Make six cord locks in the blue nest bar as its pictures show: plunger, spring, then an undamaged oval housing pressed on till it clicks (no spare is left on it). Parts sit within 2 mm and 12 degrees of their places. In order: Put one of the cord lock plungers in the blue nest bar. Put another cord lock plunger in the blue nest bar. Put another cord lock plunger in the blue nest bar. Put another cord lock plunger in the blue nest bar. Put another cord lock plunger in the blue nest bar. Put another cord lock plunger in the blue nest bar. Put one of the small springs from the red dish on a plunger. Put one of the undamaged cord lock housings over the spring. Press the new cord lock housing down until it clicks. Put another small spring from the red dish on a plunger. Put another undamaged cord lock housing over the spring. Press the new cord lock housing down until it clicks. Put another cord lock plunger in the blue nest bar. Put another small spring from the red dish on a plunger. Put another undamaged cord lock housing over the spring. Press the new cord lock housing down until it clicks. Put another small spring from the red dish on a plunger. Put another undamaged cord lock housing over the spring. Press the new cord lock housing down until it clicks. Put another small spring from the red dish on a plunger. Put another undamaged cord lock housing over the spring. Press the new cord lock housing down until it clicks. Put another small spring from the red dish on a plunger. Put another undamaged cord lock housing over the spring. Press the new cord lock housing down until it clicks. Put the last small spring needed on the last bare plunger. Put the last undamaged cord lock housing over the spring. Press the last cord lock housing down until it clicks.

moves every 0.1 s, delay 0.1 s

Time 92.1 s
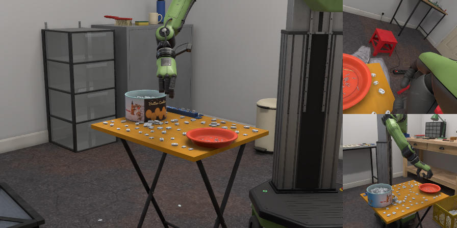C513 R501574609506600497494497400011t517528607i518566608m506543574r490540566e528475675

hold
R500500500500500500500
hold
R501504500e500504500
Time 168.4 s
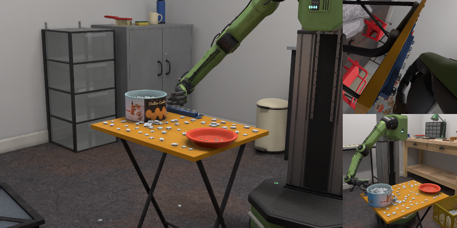C513 R496600711421511440560499420000t517539606i520552608m507544567r490542560e564538747

Rt500493501i499509500m500500502r500499502
Rt500496500m500499505r500499504
Ri499505500m500499505r500499505
Rm499500504
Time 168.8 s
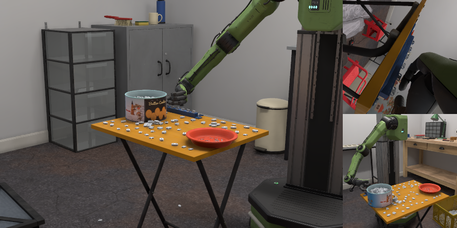C513 R496600711421511440560499420004t517533607i519560608m507544570r490541563e564538747

Rm499500503r500500502
Rr500500501
Rm500500501r500500501
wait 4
R500499501
hold
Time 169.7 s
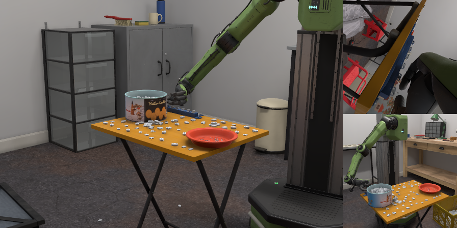C513 R496600711421511440560499420005t517533606i519561608m506543574r490540566e564538747

hold
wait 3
R501498500500499500500
R502495501500498500500
R502492502499496500500
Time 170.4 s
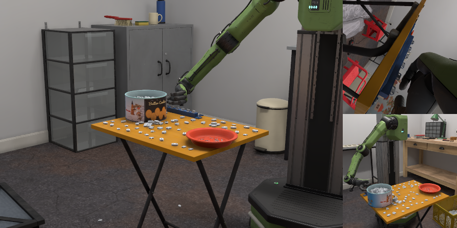C513 R496599711421511440560499420005t517533606i519561608m506543574r490540566e564538747

R502490501499496500500
R501493500
R500497500500499500500
hold
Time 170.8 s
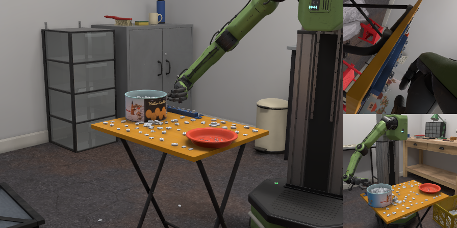C513 R496596711424511436564498423005t517533606i519561608m506543574r490540566e563536749

hold
hold
R501496500e500496500
R501490500e500490500
R501482499e500482500
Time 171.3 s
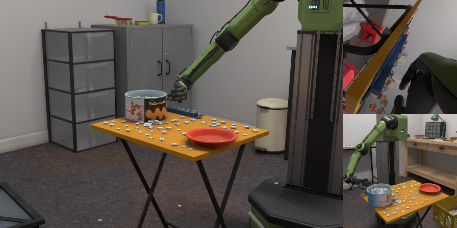C513 R496595711424511436564498423005t517533606i519561608m506543574r490540566e563535749

R501476499e499477501
R500471500e498474501
R501471500e498475501
R501473500e499476501
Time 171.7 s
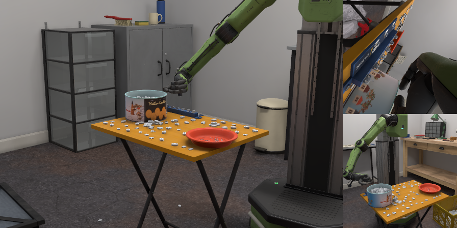C513 R496586711424511435565498424005t517533606i519561608m506543574r490540566e563526749

R502474500e500477501
R501475500e500477500
R501477499e500478500
R501476499e500478500
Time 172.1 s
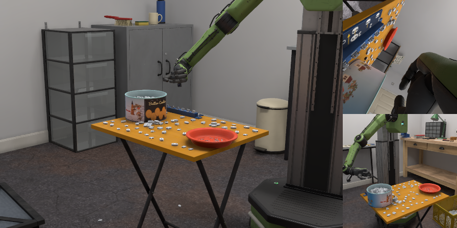C513 R496575712425510435565498424005t517533606i519561608m506543574r490540566e563515749

R502476499e500478500
R501479500e501479500
R501487500e502484500
hold
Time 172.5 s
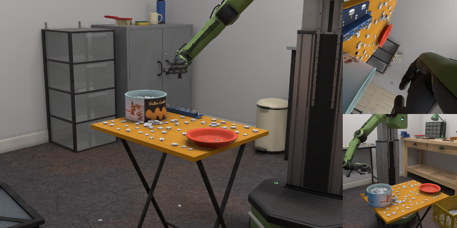C513 R496566711424511435565498424005t517533606i519561608m506543574r490540566e563506749

hold
R500500500
hold
hold
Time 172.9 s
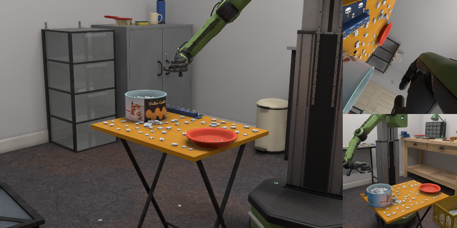C513 R497565711424511436564498423005t517533606i519561608m506543574r490540566e563504749

R500499500
B500500508
B500500522
R500499498 B500500538
B500500551
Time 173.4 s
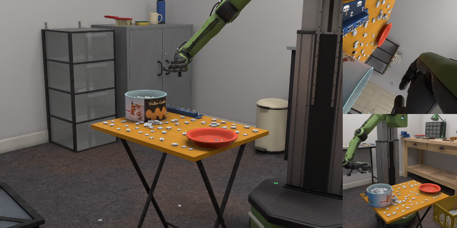C513 R496565708426511434566498425005t517533606i519561608m506543574r490540566e562504747

R500500498 B500500562
B500500569
R501499499500500500500 B500500573
B500500574
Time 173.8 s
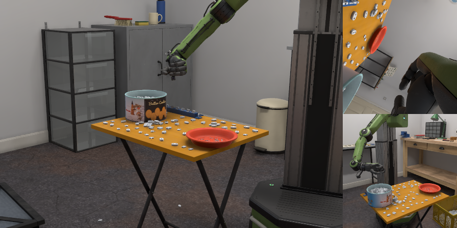C513 R496565679438511422578498438005t517533606i519561608m506543574r490540566e554504730

B500500573
R500500500 B500500567
B500500558
B500500547
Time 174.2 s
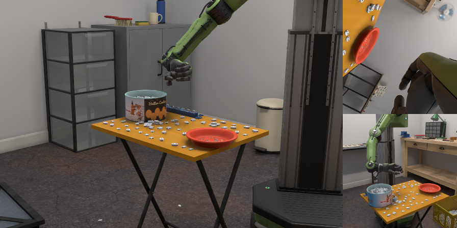C513 R503565646456511411590498456005t517533606i519561608m506543574r490540566e549504708

R500500501 B500500534
B500500519
R500499502
R499499502
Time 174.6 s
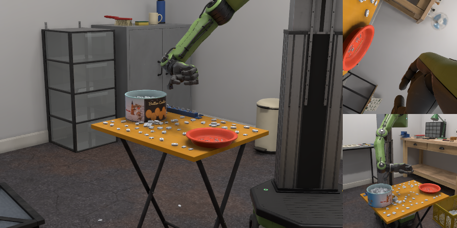C513 R509565630466511407594498466005t517533606i519561608m506543574r490540566e548504697

hold
R500500500
hold
hold
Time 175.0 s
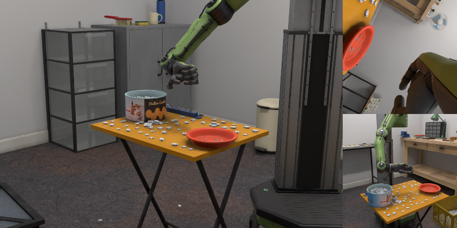C513 R509565631466511407594498466005t517533606i519561608m506543574r490540566e548504697

R498502497504502495500t500493501i499507500
R495506493509504490500t500492501
R492508489514506484500t500494501
R492509487517508480500t500498499i499502500
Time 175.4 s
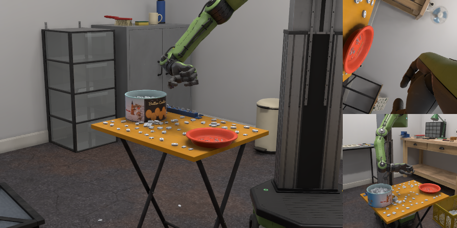C513 R507567629464522409592492462014t517527607i518567608m506544574r490540566e548503697

R492508487518510479500
R493507488518511479500
R494504489518512479500
R496502490518513479500
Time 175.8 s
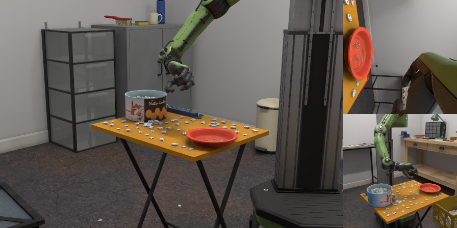C513 R504571625464555425580476444015t517526606i517568608m506544574r490540566e544498699

R497501491517515480500
R499499492517516481500
R501497493517517482500
R502495495516518482500
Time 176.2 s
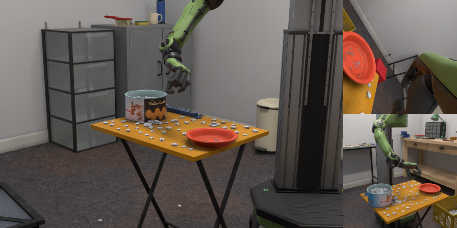C513 R503572622470581450557473422015t517526606i517568608m506544574r490540566e539490699

R504494496515519483500
R505493497515520483500
R507492498515520484500
R508492499515521485500
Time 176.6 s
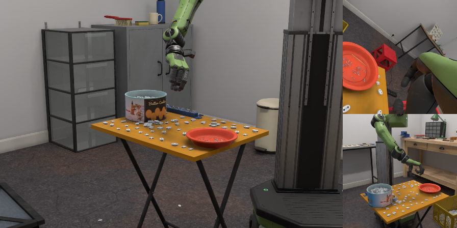C513 R505571621483596477526482405015t517526606i517568608m506544574r490540566e533478697

R510492499514522486500
R511493499514522486500
R510494500511519489500
R508496499508514492500
